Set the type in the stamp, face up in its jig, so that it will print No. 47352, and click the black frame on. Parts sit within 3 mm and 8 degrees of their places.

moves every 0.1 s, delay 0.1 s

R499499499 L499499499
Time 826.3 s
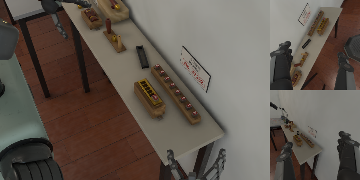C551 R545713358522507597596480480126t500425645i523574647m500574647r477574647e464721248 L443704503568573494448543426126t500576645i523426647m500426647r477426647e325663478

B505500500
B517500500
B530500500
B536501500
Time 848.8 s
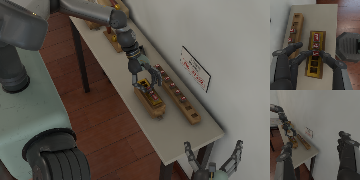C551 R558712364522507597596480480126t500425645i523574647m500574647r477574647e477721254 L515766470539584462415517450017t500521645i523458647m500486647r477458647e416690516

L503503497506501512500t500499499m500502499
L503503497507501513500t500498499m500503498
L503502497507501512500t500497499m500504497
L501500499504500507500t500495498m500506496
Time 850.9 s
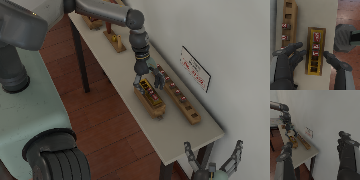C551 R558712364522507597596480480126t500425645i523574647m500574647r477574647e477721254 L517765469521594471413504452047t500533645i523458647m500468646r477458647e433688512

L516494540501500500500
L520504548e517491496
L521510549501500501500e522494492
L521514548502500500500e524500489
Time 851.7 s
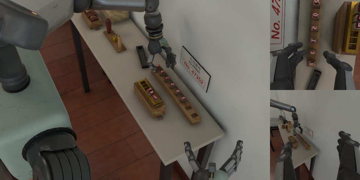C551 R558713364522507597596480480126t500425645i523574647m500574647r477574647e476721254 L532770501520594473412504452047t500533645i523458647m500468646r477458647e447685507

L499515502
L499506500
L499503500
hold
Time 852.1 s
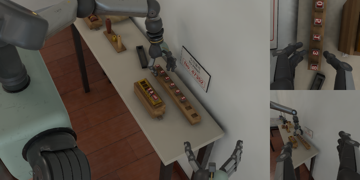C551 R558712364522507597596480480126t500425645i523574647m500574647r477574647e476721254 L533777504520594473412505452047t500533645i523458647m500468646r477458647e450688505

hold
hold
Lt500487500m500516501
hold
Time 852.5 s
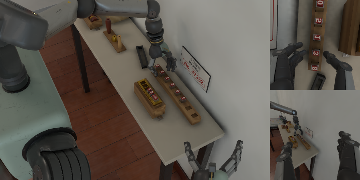C551 R558713364522507597596480480126t500425645i523574647m500574647r477574647e476721254 L533778504520594473412505452046t500532645i523458647m500469646r477458647e450688505

Lm500516500
hold
hold
Lt500496500m500505499
Lt500495499m500507497
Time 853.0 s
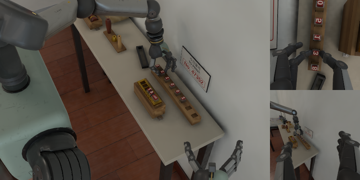C551 R558712364522507597596480480126t500425645i523574647m500574647r477574647e476721254 L533778504520594473413505452019t500521645i523458647m500485648r477458647e450688505

Lt500493499m500509496
Lt500492498m500511495
Lt500491498m500512495
Lt500491497m500514494
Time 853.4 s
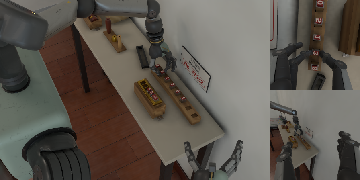C551 R558712364522507597596480480126t500425645i523574647m500574647r477574647e476721254 L533778504520594473413505452017t500520646i523458647m500485647r477458647e450688505

hold
L498498499
L498492499
L499483499
L497471497499500499500
L493464492498500497500
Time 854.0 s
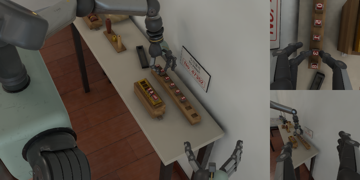C551 R558712364522507597596480480126t500425645i523574647m500574647r477574647e476721254 L533774503520594473413505452017t500520645i523458647m500485647r477458647e449687505

L487463482497500494500
L479470472495499492500
L474481464494499491500e451503516
L472491460494500491500e453505512
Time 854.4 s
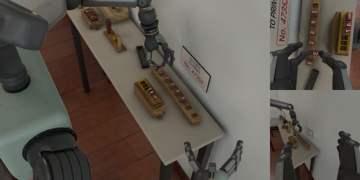C551 R558712364522507597596480480126t500425645i523574647m500574647r477574647e476721254 L528760496528591470413510451017t500520645i523458647m500485647r477458647e435684512

L473498461495500493500
L476502464496500494500
L482507471
L487511480
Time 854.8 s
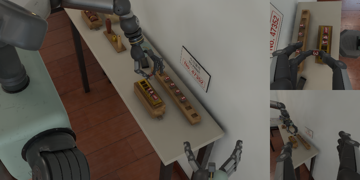C551 R558712364522507597596480480126t500425645i523574647m500574647r477574647e477721254 L515758478539585464415517450017t500520645i523458647m500485647r477458647e415687516

L492511489499500500500
L497509496
L499506500
hold
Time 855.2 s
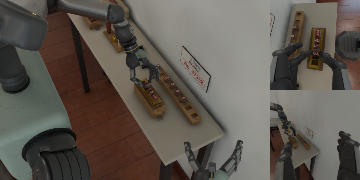C551 R558712364522507597596480480126t500425645i523574647m500574647r477574647e477721254 L513763474539585463415517449017t500520645i523458647m500485647r477458647e414689516

L499500500
hold
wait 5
L499500500
L499503500499501501500
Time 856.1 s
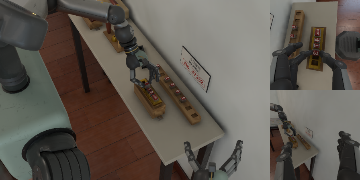C551 R558712364522507597596480480126t500425645i523574647m500574647r477574647e477721254 L513763474539584463415517449017t500520645i523458647m500485647r477458647e414689516

L499504500499502502500
L500504500
L499503500
L497502500
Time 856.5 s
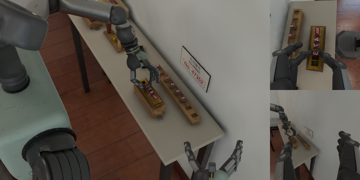C551 R558713364522507597596480480126t500425645i523574647m500574647r477574647e477721254 L513765474536585462414514451017t500520645i523458647m500485647r477458647e415690516

L497502500501500502500
L500502499504500507500
L503503498507501512500
L504504497507501514500t500500499m500504499
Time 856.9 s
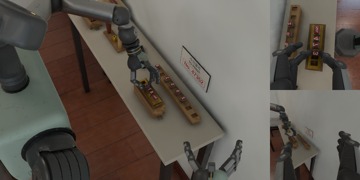C551 R558712364522507597596480480126t500425645i523574647m500574647r477574647e477721254 L513767474528590466413509452017t500520645i523458647m500485647r477458647e423690515

L503502497506501512500m500505499
L501500498504501506500m500507499
L499499500502500502500t500497498m500509498
Lt500495498m500510498
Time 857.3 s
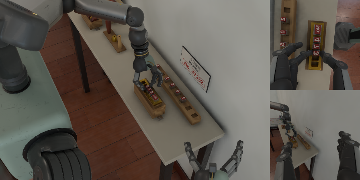C551 R558713364522507597596480480126t500425645i523574647m500574647r477574647e477721254 L514768473517594472412502453018t500522645i523458647m500486647r477458647e432688513

Lt500492498m500511497
L498500500t500513500m500485500
Lt500522499m500487498
Lt500527498m500488497
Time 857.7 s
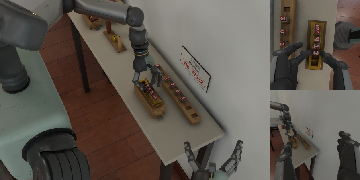C551 R558712364522507597596480480126t500425645i523574647m500574647r477574647e477721254 L514768473517594472412502453034t500530645i523458647m500479647r477458647e432689513

Lt500508500m500485498
Lt500496500m500491500
Lt500491501m500496502
hold
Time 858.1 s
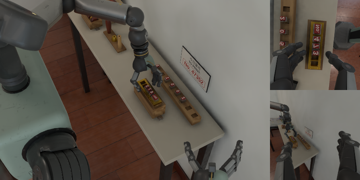C551 R558712364522507597596480480126t500425645i523574647m500574647r477574647e477721254 L514768473517594472412502453054t500538645i523458647m500467646r477458647e432689513

Lt500496500m500502501
hold
hold
L499488500
L503478501e504489500
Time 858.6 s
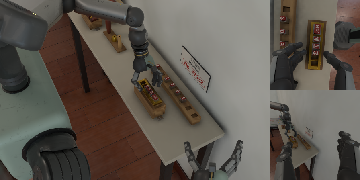C551 R558712364522507597596480480126t500425645i523574647m500574647r477574647e477721254 L514767473517594472412502453047t500533645i523458647m500468647r477458647e432688513

L518481507e517484496
L534491513500500499500e531485491
L543503516501500499500e537493485
L545511516502499498500e539500482
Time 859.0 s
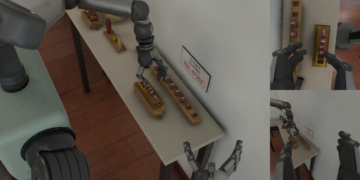C551 R558712364522507597596480480126t500425645i523574647m500574647r477574647e476721255 L522761476518594472412502453047t500533645i523458647m500469647r477458647e439683511

L540518514e537503480
L533522513
L520524509501500499500
L508525504
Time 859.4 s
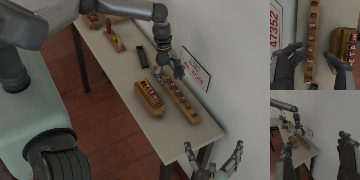C551 R558713364522507597596480480126t500425645i523574647m500574647r477574647e477721254 L540768483519594473412504452047t500533645i523458647m500469647r477458647e455684502

L501519501
L499512501
L499505500
L499502500
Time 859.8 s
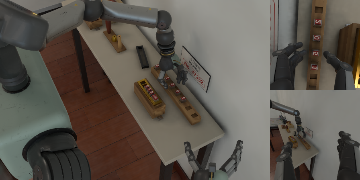C551 R558712364522507597596480480126t500425645i523574647m500574647r477574647e476721254 L543777484519594473412504452047t500533645i523458647m500469647r477458647e458688499

hold
hold
hold
Lt500486500m500517500
hold
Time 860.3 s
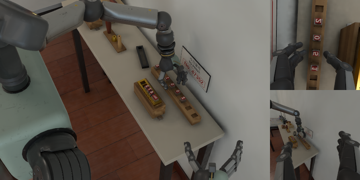C551 R558712364522507597596480480126t500425645i523574647m500574647r477574647e476721254 L543778484519594473412504452046t500533645i523458647m500469647r477458647e458688499

Lm500515499
hold
Lm500504499
Lt500496500m500506499
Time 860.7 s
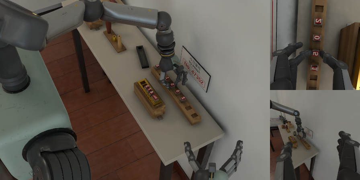C551 R558712364522507597596480480126t500425645i523574647m500574647r477574647e476721254 L543778484519594473412504452019t500521645i523458647m500485647r477458647e458688499

Lt500495500m500509499
Lt500494499m500511498
Lt500493499m500513497
Lt500492498m500514495
Lt500491497m500515493
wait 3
L499493500
L498484500500500499500
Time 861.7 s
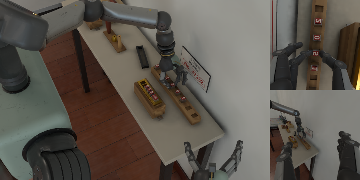C551 R558713364522507597596480480126t500425645i523574647m500574647r477574647e476721254 L543777484519594473412504452017t500520646i523458647m500486647r477458647e458688499

L496472500499500498500
L491464499498500497500
L480463497497499494500
L468467495495499492500
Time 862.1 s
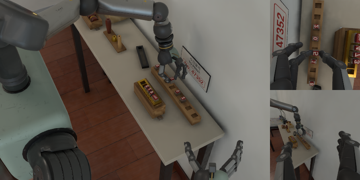C551 R558713364522507597596480480126t500425645i523574647m500574647r477574647e476721254 L541765483523593472413507452017t500520646i523458647m500486647r477458647e453684503

L458478493494500491500e441499526
L453490492494500491500e438502521
L454499491495500493500
L460503492496500495500
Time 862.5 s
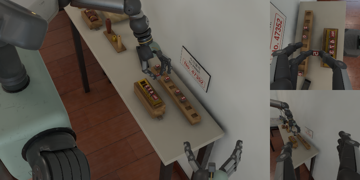C551 R558712364522507597596480480126t500425645i523574647m500574647r477574647e476721254 L523757480535587466415515450017t500520646i523458647m500486647r477458647e428684514

L470507494
L479511496
L489511497
L496509499
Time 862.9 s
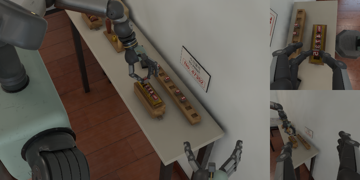C551 R558712364522507597596480480126t500425645i523574647m500574647r477574647e477721254 L511761478538585464415516450017t500520646i523458647m500486647r477458647e412686517

L499505499
L499502499
hold
hold
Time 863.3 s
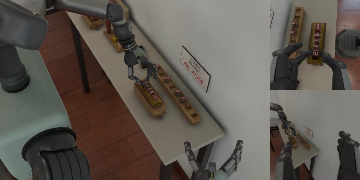C551 R558712364522507597596480480126t500425645i523574647m500574647r477574647e477721254 L511763478538585463415516450017t500520646i523458647m500486647r477458647e412687517

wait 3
L499501500
L499503500
L499504500
L499504500
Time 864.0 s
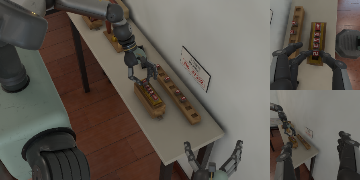C551 R558712364522507597596480480126t500425645i523574647m500574647r477574647e477721254 L511764478538585463415516450017t500520646i523458647m500486647r477458647e412687517

L499503501
L498502501
L498502500501500502500
L501502499504501507500
